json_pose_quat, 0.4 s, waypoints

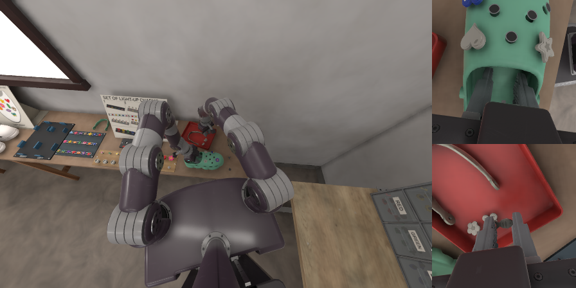R 555 -77 61, 0 0 -100, 51 -86 0, 24. L 376 8 52, -13 -40 -91, -95 30 0, 30. Base. Head -13 61. Camera 9 -15 897, 47 -11 -88, -23 -97 0
{"right": {"position": [0.555, -0.077, 0.061], "rotation": [0.000, -0.965, -0.263, 0.001], "gripper": 0.024}, "left": {"position": [0.376, 0.008, 0.052], "rotation": [0.174, 0.576, -0.789, 0.127], "gripper": 0.030}, "base": [0.000, 0.000, 0.000], "head": [-0.228, 1.063]}

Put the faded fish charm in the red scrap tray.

{"right": {"position": [0.557, -0.077, 0.027], "rotation": [0.000, -0.965, -0.261, -0.004], "gripper": 0.000}, "left": {"position": [0.376, 0.007, 0.050], "rotation": [0.174, 0.576, -0.788, 0.128]}}
